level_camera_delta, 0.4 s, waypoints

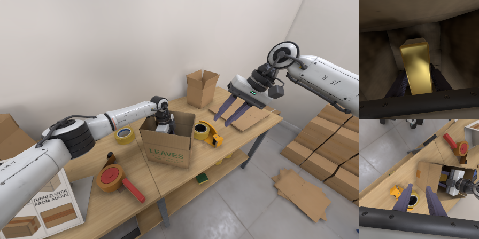R 169 308 376, -40 91 9, -89 -41 21, 40. L -42 526 429, 17 98 -4, 22 0 97, 57. Base. Camera 589, 0 63 78, 100 0 0

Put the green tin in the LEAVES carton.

R500500500 L500499500500500500521 B500500500
